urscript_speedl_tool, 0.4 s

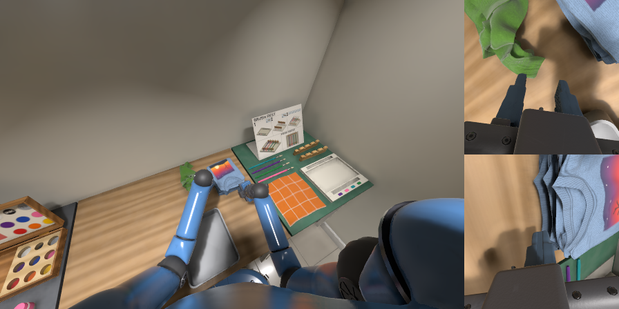R 49 774 437, -30 82 49, -42 -57 70, 0. L -160 730 422, -20 92 32, 89 31 -33, 40. Base. Camera 845, 0 74 68, 100 0 0

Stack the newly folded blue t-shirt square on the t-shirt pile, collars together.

speedl(in_tool([0.020, -0.020, 0.041, 0.15, -0.03, 0.05]), a=5) # right
rq_move(255) # right
speedl(in_tool([-0.005, -0.046, 0.045, -0.25, -0.30, -0.47]), a=5) # left
rq_move(146) # left
set_base([0.000, 0.000, 0.000])
